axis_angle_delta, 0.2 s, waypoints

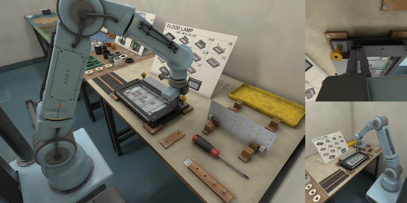R 510 -103 69, 0 -1 -100, -98 -20 0, 8. Base. Camera 99 -479 499, 48 63 -61, 78 -63 -3

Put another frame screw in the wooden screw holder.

position: -0.1 -0.2 1.4; rotation: 0.31 -0.94 0.14 0.1; gripper: 0.0
base: 0.0 0.0 0.0
